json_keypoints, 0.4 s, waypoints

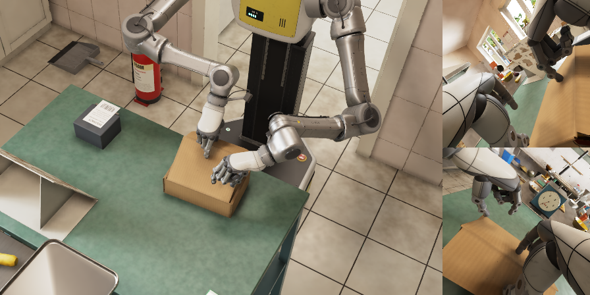R 625 36 970, -3 0 -100, 100 3 -3, 38, tips 13 14 134, 16 90 135, 6 47 77, -11 43 68. L 728 127 963, 28 -30 -91, -57 71 -41, 30, tips 13 -18 134, 16 -83 135, 7 -47 81, -11 -43 71. Base. Camera 1736 526 2362, -61 -25 -75, -43 90 5
{"right": {"points": [629.0, 36.5, 1090.2, 595.7, 35.4, 971.3, 654.0, 36.9, 969.2], "thumb": [12.5, 13.8, 134.1], "index": [16.2, 89.5, 135.3], "middle": [6.3, 47.1, 76.8], "ring": [-10.6, 43.5, 68.0]}, "left": {"points": [695.3, 163.2, 1072.1, 714.1, 145.2, 952.3, 742.8, 109.4, 972.7], "thumb": [13.3, -18.4, 134.2], "index": [16.1, -82.5, 135.1], "middle": [7.1, -47.1, 80.6], "ring": [-11.0, -43.3, 71.0]}, "base": [0.0, 0.0, 0.000]}

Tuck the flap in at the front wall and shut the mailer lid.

{"right": {"points": [627.7, 36.2, 1090.1, 595.4, 35.2, 971.0, 652.7, 36.9, 969.3], "thumb": [12.6, 13.5, 134.1], "index": [16.4, 87.7, 135.3], "middle": [7.3, 47.2, 74.5], "ring": [-10.6, 43.7, 67.0]}, "left": {"points": [764.6, 110.7, 1062.8, 768.8, 103.9, 940.5, 792.9, 62.7, 953.7], "thumb": [13.5, -19.5, 134.3], "index": [15.9, -82.1, 135.1], "middle": [7.1, -47.1, 80.7], "ring": [-11.0, -43.3, 71.1]}, "base": [-0.1, 0.2, 0.000]}
